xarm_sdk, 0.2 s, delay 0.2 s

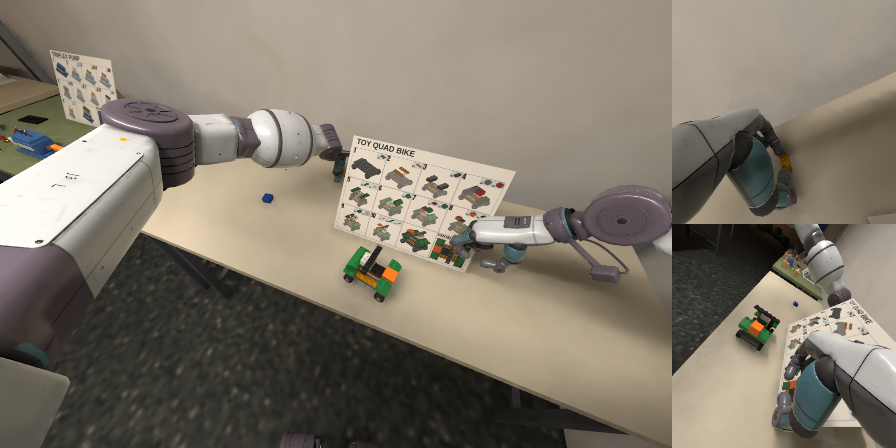R 529 -293 128, 1 0 -100, 46 89 0, 11, tips 24 36 133, 26 80 135, 8 55 93. L 971 76 2, 1 -1 -100, -100 7 -1, 13, tips 24 -34 133, 26 -80 136, 9 -54 89. Base. Head 6 51. Camera 218 8 605, 63 7 -77, 11 -99 0
right.set_servo_cartesian([529.4, -292.8, 127.9, 179.8, 0.3, 152.9])
right.set_gripper_position(81)
right.move_thumb(24.3, 35.7, 133.2)
right.move_index(26.1, 80.2, 134.8)
right.move_middle(8.0, 54.6, 92.9)
left.set_servo_cartesian([971.2, 75.8, 2.3, -179.6, -0.5, -94.2])
left.set_gripper_position(90)
left.move_thumb(24.5, -33.8, 133.5)
left.move_index(26.3, -79.6, 135.7)
left.move_middle(8.8, -54.1, 88.8)
base.move(0.0, 0.0, 0.0)
head.move(6.3, 50.7)

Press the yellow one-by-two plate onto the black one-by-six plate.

right.set_servo_cartesian([529.4, -292.8, 128.0, 179.8, 0.3, 152.9])
right.set_gripper_position(80)
right.move_thumb(24.1, 35.4, 133.6)
right.move_index(26.4, 80.3, 134.8)
right.move_middle(8.5, 54.6, 92.6)
left.set_servo_cartesian([978.0, 78.1, 24.9, -179.6, -0.5, -94.3])
left.set_gripper_position(0)
left.move_thumb(24.4, -40.7, 130.8)
left.move_index(27.1, -73.0, 132.6)
left.move_middle(8.8, -54.1, 86.3)
base.move(0.1, 0.1, 0.0)
